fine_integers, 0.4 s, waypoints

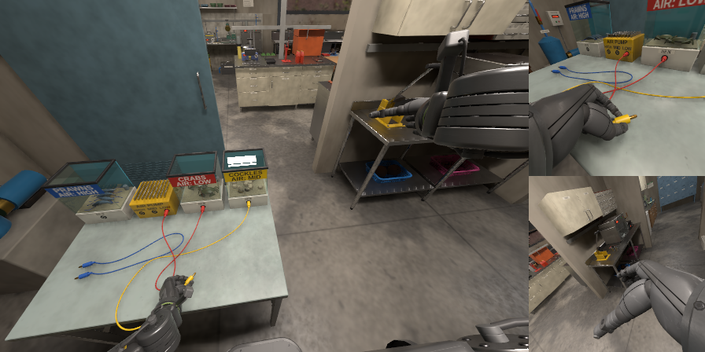R 444 -319 530, 87 16 -47, 13 -99 -10, 81, tips 13 -10 103, 18 89 104, 3 90 105, -11 90 102, -24 88 86. L 351 213 38, 45 -36 -82, -62 -78 0, 3, tips 13 -28 104, 13 -51 105, 5 -37 57, -8 -33 51, -18 -33 46. Base. Camera 133 -11 684, 72 -9 -68, -13 -99 0
44440,-31910,53006,-25628,-927,-15311,8060,1252,-1036,10329,1775,8899,10427,330,8963,10528,-1055,8991,10218,-2364,8786,8575,35095,21301,3815,26616,-9229,8417,316,1342,-2798,10431,1300,-5087,10530,539,-3662,5689,-834,-3333,5098,-1802,-3328,4568,0,0,0

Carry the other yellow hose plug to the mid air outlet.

44494,-31887,52987,-25636,-934,-15313,8060,1252,-1034,10329,1776,8898,10428,329,8961,10529,-1056,8989,10218,-2364,8784,8576,41540,26845,8549,26390,-5469,7789,48,1441,-3822,10117,1419,-4046,10222,541,-3713,5366,-834,-3447,4865,-1811,-3468,4365,-7,-2,-2
